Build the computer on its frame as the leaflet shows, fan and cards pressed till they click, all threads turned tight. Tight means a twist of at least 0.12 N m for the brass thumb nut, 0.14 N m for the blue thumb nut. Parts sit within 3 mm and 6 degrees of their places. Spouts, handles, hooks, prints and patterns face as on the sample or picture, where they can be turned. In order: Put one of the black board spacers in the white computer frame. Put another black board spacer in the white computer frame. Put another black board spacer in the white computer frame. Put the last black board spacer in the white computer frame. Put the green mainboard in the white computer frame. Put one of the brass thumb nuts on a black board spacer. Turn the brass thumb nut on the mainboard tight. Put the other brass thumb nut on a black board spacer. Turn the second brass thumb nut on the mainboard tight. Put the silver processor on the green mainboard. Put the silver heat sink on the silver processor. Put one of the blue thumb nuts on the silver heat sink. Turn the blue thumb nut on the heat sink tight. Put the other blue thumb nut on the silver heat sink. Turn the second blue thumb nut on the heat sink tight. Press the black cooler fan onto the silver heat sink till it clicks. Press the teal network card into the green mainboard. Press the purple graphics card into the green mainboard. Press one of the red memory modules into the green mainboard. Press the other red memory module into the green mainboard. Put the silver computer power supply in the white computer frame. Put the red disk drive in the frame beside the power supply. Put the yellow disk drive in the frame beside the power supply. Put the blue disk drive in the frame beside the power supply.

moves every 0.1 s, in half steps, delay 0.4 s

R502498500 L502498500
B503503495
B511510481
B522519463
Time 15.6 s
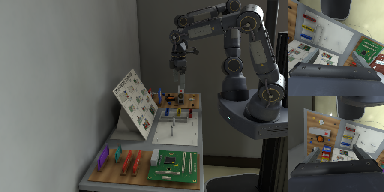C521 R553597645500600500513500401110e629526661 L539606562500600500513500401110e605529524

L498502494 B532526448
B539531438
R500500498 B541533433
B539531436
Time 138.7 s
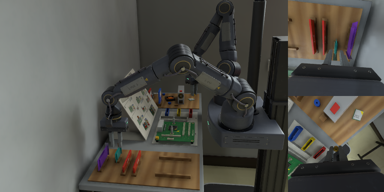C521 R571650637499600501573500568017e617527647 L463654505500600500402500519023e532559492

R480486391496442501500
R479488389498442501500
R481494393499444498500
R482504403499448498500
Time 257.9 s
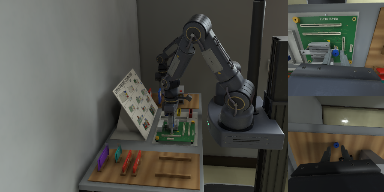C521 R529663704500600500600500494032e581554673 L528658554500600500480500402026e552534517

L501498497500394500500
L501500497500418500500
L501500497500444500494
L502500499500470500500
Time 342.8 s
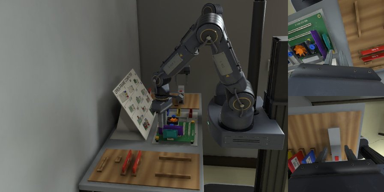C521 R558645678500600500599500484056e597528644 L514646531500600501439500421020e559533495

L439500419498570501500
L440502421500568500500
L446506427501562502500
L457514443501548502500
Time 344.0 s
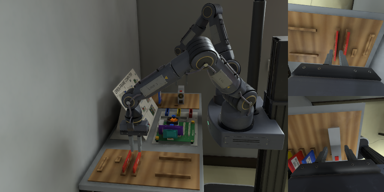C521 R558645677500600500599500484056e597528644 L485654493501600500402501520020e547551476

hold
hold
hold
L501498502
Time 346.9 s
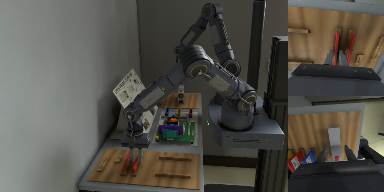C521 R558645677500600500599500484056e597528644 L485667493500600500402500520020e542557475

hold
L501488502
L503474501
L503456503
L508444506
L516438518
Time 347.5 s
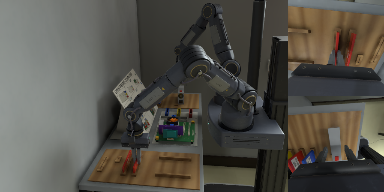C521 R558645677500600500599500484056e597528644 L485667493500600500402500520006e542557475

L529442530
L541446547
L555448562
L564454571
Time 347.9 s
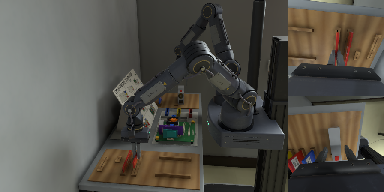C521 R558645677500600500599500484056e597528644 L486660494500600500402500520006e545553476

L568464576
L569472580
L569478580
L572480583
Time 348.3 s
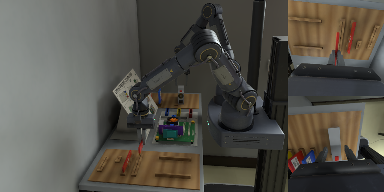C521 R558645677500600500599500484056e597528644 L493648503500600500402499520006e553544480

L572484581
L569486580
L570488582
L571492579e497494522
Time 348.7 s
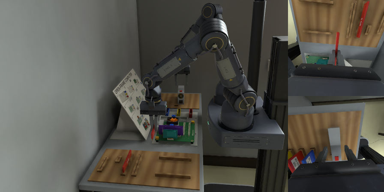C521 R558645677500600500599500484056e597528644 L507642519500600500402500520006e560537485

L572498581e487498525
L571506579500498500500
L571512579
L562520570
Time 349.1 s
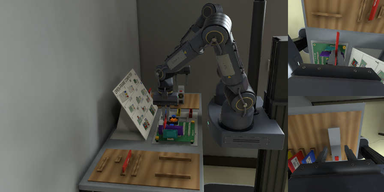C521 R558645678500600500599500484056e597528644 L522639536500600500402500520006e563533490

L551530557
L537540542
L526548527
L515552514
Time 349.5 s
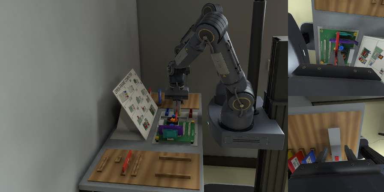C521 R558646678500600500599500484056e597528644 L536640553499600500402499519006e560532497

L508552506
L503544501
L502532499
L501520497
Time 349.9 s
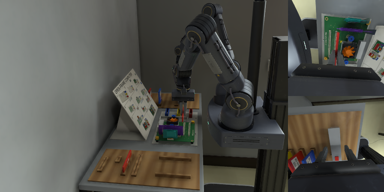C521 R558646678500600500599500484056e597528644 L545648563500600500402500519006e552535507

L501510497
L500504500
hold
hold
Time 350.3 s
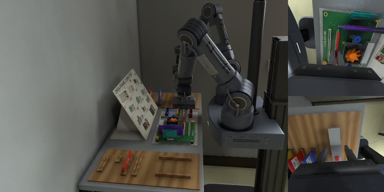C521 R558646678500600500599500484056e597528644 L545658564500600500402500519006e546539514

hold
hold
hold
L501500496
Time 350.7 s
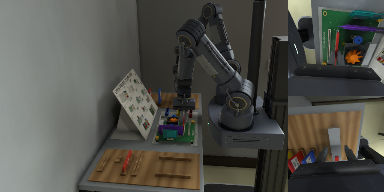C521 R558646678500600500599500484056e597528644 L545660564500600500402500519006e545539515

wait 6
L504506499502502499500
L504516499
L503522497
L502522499
L502522499
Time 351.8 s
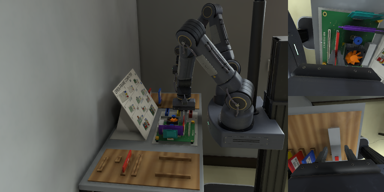C521 R558646678500600500599500484056e597528644 L545660563500600500402500519006e545539515

L502526499
L502530499
L502532499
hold
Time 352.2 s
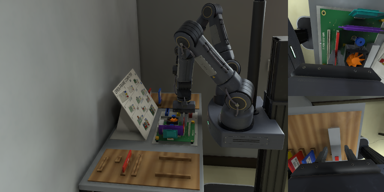C521 R558645678500600500599500484056e597528644 L545663563500600501402499520006e544541517

hold
L502516499
L504506499
L504502499
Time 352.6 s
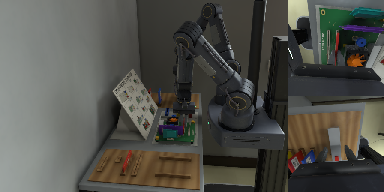C521 R558646677500600500599500484056e597528644 L545664563499600501402499520006e543541519

L504498499
L502496499
hold
hold
L502498499500500500510
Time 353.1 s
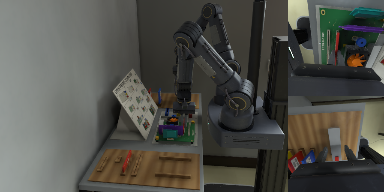C521 R558646678500600500599500484056e597528644 L545664563500600501402499520006e543541518

L502498499500500500509
hold
hold
hold
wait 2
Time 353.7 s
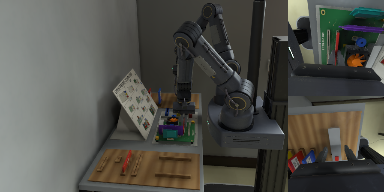C521 R558645678500600500599500484056e597528644 L545664563500600501402500520006e543541518

hold
L502490499
L501476497
L501456496
L497444492
L489440487
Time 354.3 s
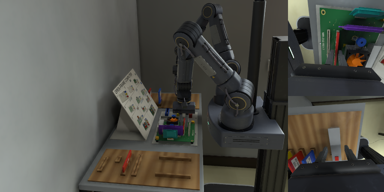C521 R558646678500600500599500484056e597528644 L545664563500600501402500520015e543541518

L477446476499500498505
L461452460
L446456446
L435462431
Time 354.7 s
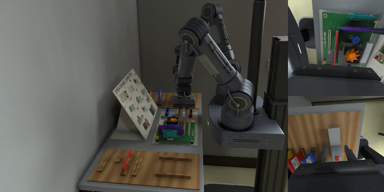C521 R558646678500600500599500484056e597528644 L545655563500600501402500520015e548538512

L429472427
L423482422
L421490423
L421494421
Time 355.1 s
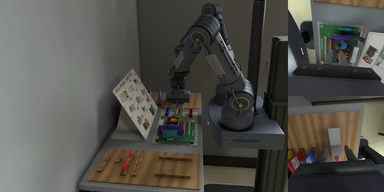C521 R558646678500600500599500484056e597528644 L535645554501600501402501520020e555534500

L423496421
L420498419e485520469
L421500421
L421500421
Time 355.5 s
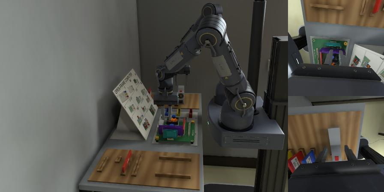C521 R558645678500600500599500484056e597528644 L519641538501600501402501520020e559535491

L421500423
L421502423
L421506423
L426514424
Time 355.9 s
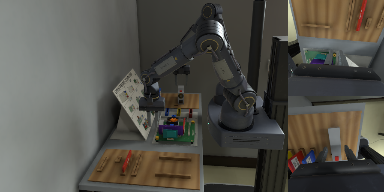C521 R558645678500600500599500484056e597528644 L502641522501600501402501520020e556539485

L433522432
L448532446
L464538462
L478544478
